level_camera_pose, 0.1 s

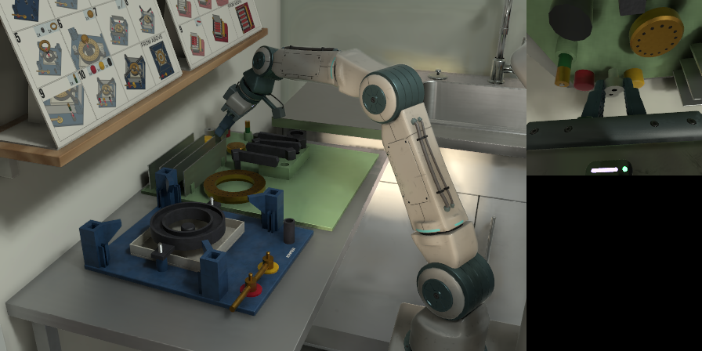R -106 576 1462, -54 81 24, -40 0 -92, 24. Base. Camera 623, 0 43 90, 100 1 0
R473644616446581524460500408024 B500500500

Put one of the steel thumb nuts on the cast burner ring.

R474639610443580520466500406000
